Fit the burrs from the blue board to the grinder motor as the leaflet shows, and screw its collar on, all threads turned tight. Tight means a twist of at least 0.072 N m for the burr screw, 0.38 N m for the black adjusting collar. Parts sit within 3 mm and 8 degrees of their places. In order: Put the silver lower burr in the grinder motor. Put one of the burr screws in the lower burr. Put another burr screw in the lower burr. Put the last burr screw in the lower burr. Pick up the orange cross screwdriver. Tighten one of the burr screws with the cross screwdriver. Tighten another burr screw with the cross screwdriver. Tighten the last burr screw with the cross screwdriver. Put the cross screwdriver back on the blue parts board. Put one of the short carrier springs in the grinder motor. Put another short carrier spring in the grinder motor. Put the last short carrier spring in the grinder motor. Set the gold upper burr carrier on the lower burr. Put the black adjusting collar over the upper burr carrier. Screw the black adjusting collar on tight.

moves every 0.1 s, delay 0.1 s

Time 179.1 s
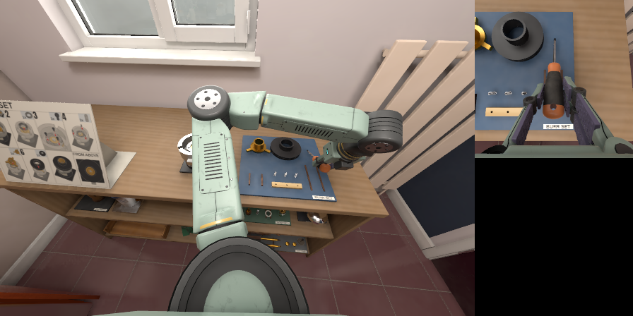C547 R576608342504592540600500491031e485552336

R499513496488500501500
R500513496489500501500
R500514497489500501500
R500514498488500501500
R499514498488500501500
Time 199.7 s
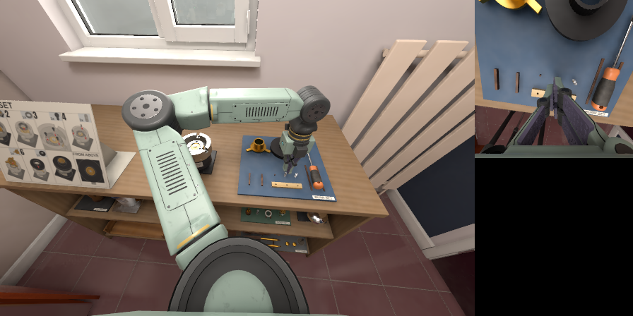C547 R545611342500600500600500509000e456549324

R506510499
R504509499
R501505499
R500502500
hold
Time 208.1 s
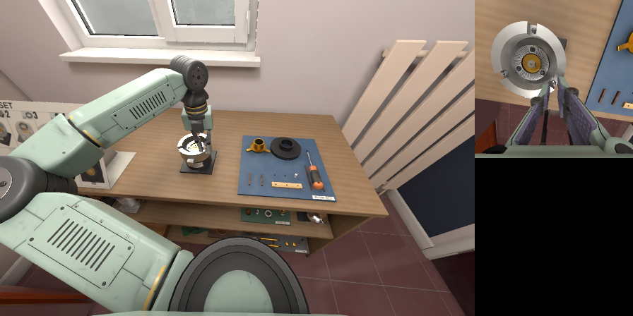C547 R471597354500600500600500509014e419552282

R515487498500499500500
R527491496500497500500
R541497494500495500500
R549502493500493500503
R554507492500492500500
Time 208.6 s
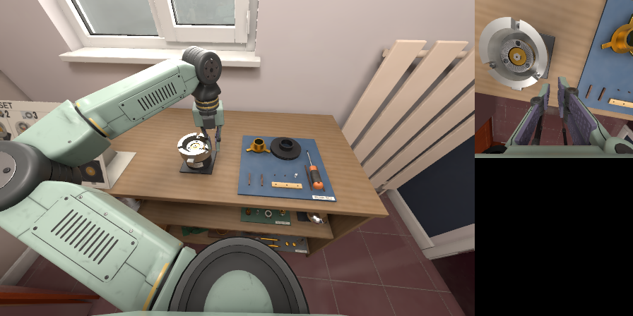C547 R482593352500600500599500513014e423547286

R556510492500491500500
R558511492500489499500e523496533
R556512492500489499500e523508537
R556514492500489499500e528507538
R555515492500489500500e532501535
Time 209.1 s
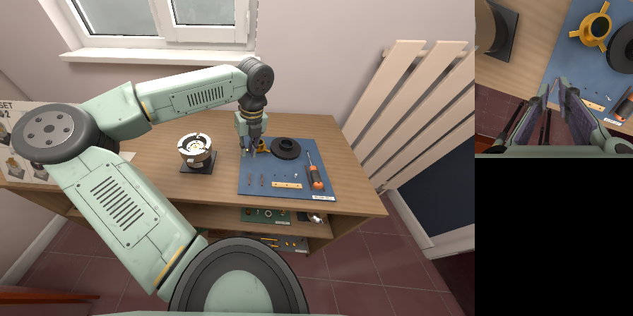C547 R513598348499600500595501531017e435544304

R555516492501489500500e534510537
R555516492501490499500e537512536
R553518492500491499500
R551518492500492499500
R544518493500494499500
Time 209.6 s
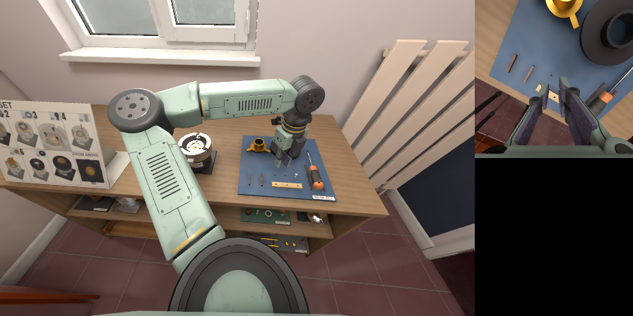C547 R542607343499600500587501549017e455546323

R533516496500496499500
R520513497
R510510499
R504506500
R501502500
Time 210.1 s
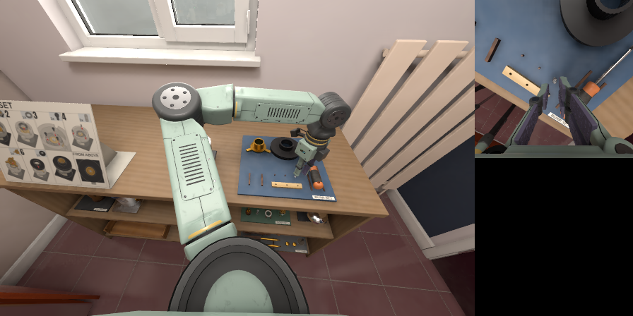C547 R558615341499600500584501554017e469548330

hold
hold
hold
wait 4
R500503500
R499506500
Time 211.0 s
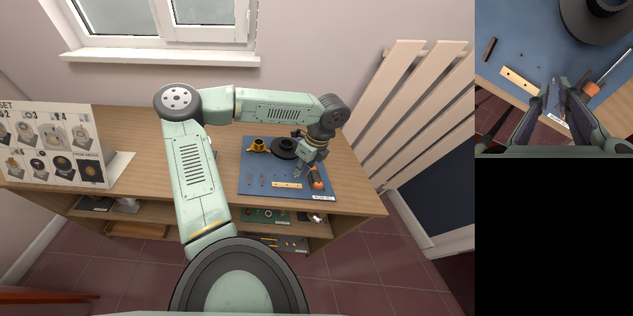C547 R559615341499600500584501554017e469548330

R499507500
R499505500
R500504500
R500504500
hold
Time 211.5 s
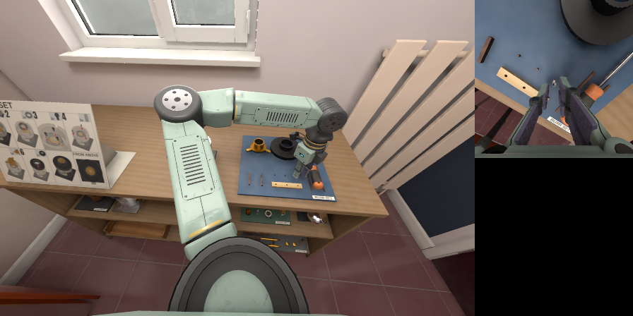C547 R558618341499600500584501554017e469549331

hold
R500500500501500500483
hold
hold
hold
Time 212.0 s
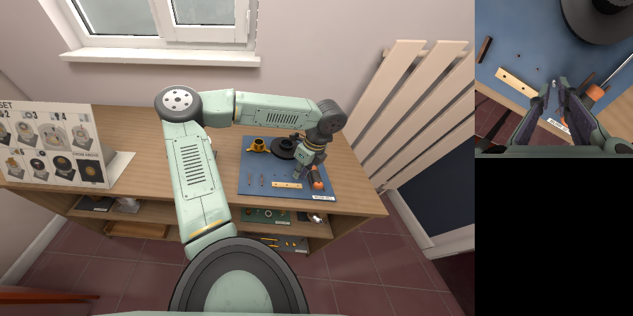C547 R558619341499600501584500554012e469549331

hold
hold
hold
hold
R500498500
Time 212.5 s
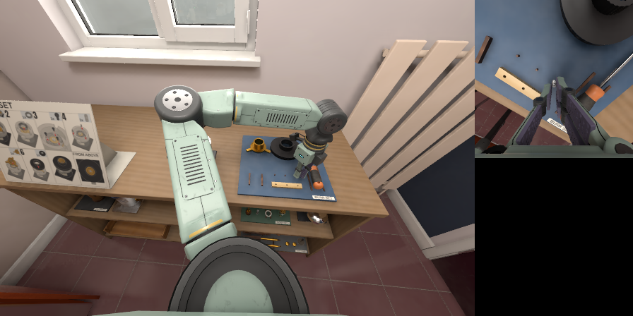C547 R558619341499600501584500554007e469549331

R500496500
R500495500
R500493500
R500488500
R498483501
